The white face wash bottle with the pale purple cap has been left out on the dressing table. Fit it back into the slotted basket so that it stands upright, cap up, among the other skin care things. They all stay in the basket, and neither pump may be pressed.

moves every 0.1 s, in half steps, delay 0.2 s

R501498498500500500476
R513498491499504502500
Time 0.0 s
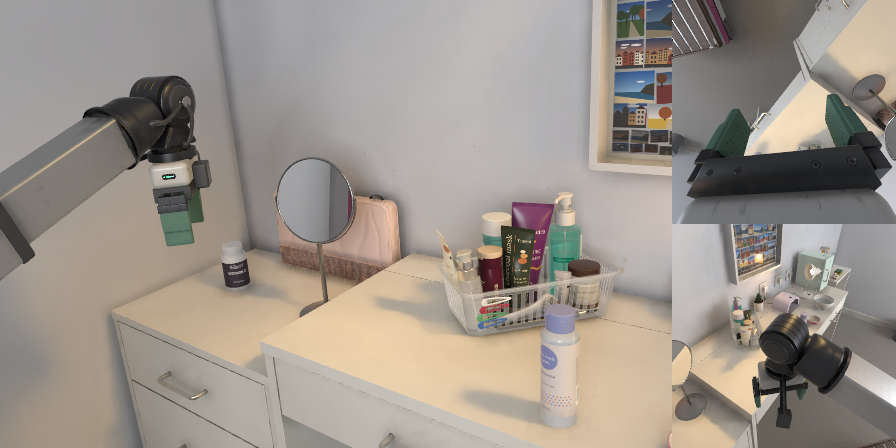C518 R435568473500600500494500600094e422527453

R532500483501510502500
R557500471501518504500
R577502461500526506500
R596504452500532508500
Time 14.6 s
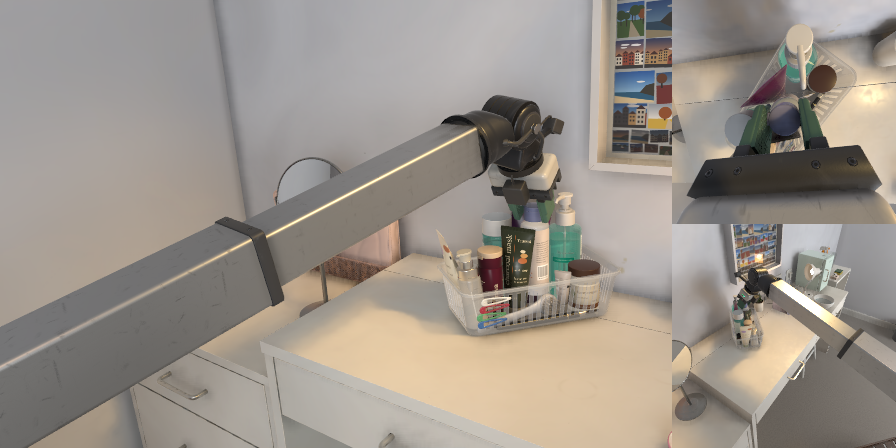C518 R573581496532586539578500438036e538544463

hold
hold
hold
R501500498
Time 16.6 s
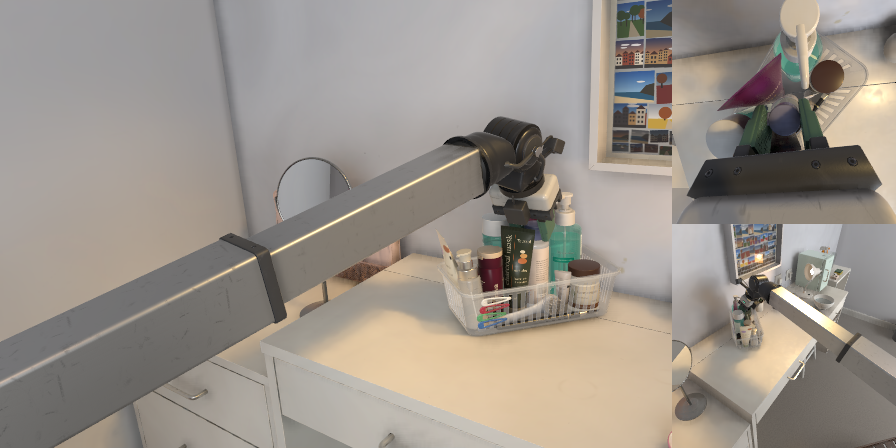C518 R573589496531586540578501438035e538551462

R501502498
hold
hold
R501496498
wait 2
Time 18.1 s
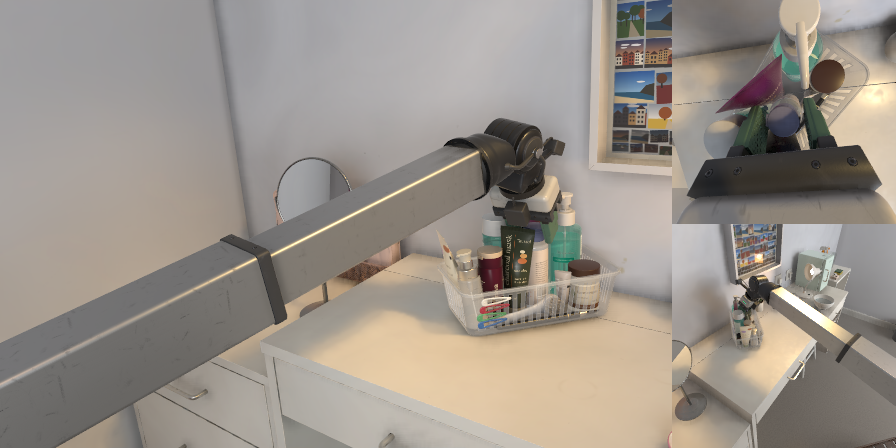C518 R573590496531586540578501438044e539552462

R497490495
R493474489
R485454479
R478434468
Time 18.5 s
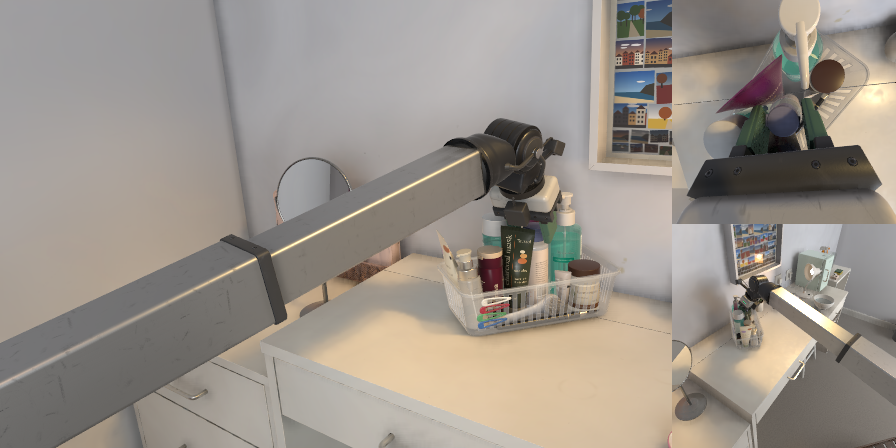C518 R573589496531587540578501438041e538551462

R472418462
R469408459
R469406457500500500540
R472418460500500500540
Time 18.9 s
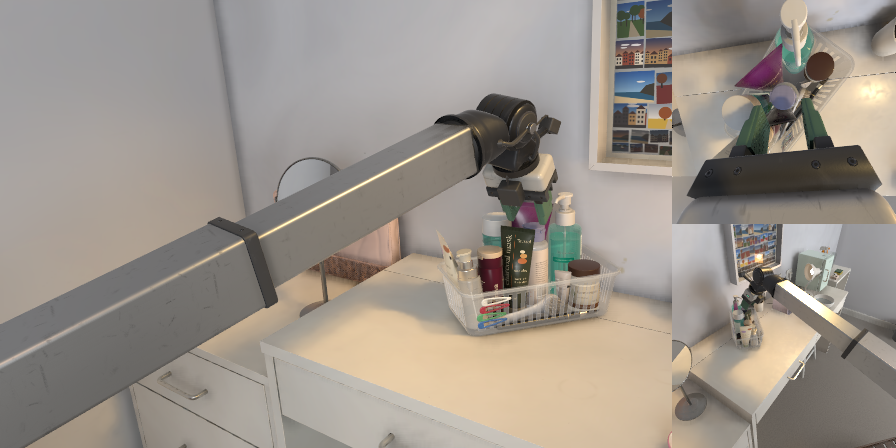C518 R569577490531586540578501438041e534541457

R478432470500500500540
R484450478500500500519
R490468486
R496486493
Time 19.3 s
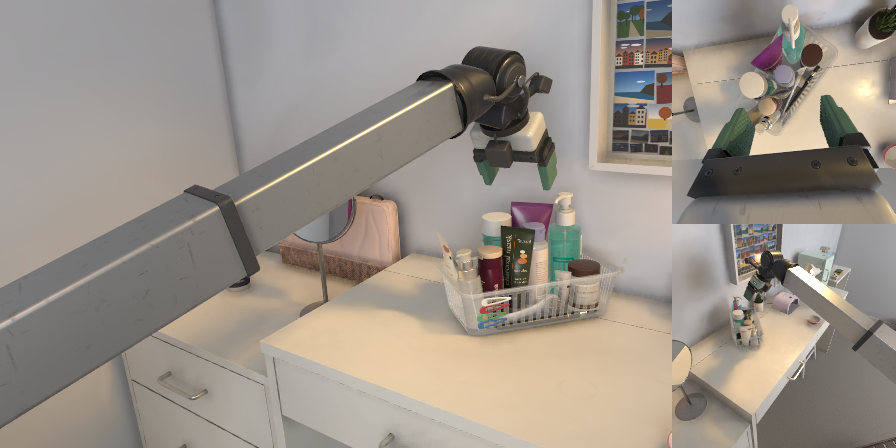C518 R563561483531586540578500438081e529526450

hold
hold
hold
hold
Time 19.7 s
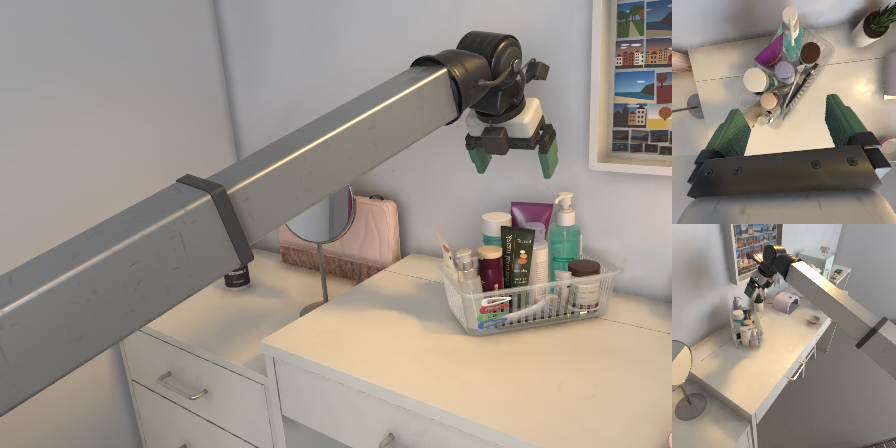C518 R562557481531587539578500438094e527522448

hold
hold
hold
hold
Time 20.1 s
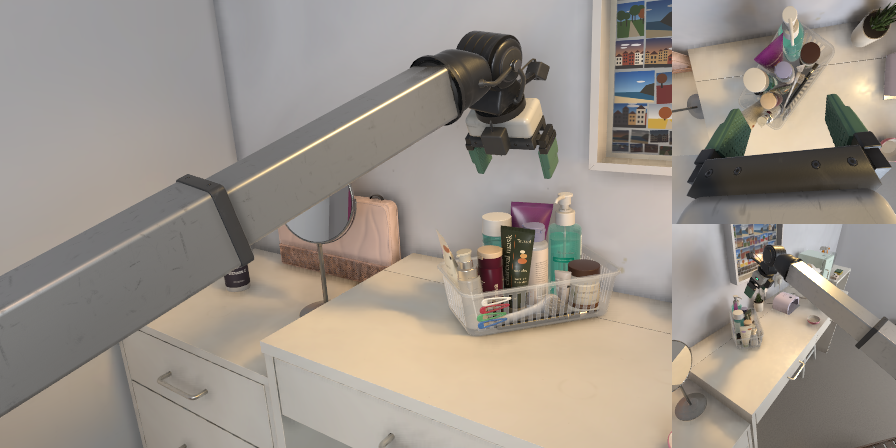C518 R562557481531587539578500438094e527522448

hold
hold
hold
hold
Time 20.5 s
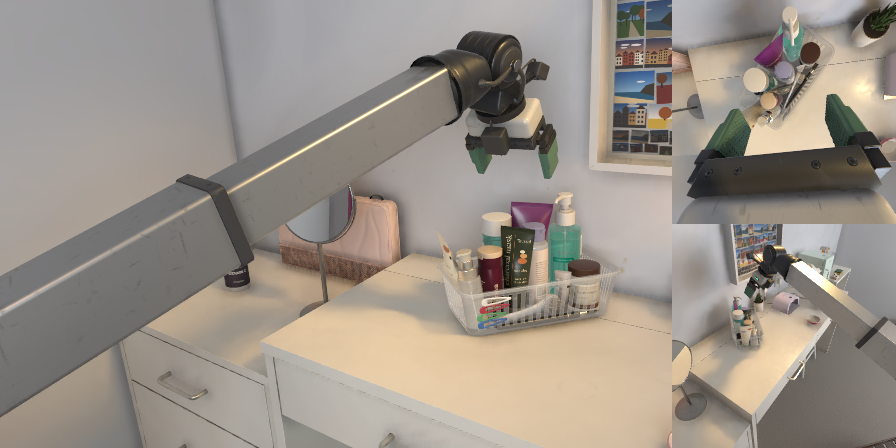C518 R562557481531586539578500438094e527522448

done
